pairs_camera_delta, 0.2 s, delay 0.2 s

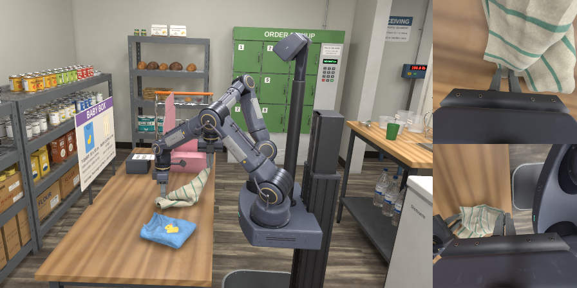R -29 98 1452, -4 95 30, 100 4 0, 3. L -235 224 1439, -3 95 30, 10 30 -95, 15. Base. Camera 666, 4 -95 -30

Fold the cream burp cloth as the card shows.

R: position x=+0 y=+0 z=+0 grip=+3 | L: position x=+1 y=+3 z=-3 rotation rx=-0.1 ry=+0.0 rz=+0.0 grip=-5 | base forward=+0 left=+0 turn_left=+0.0
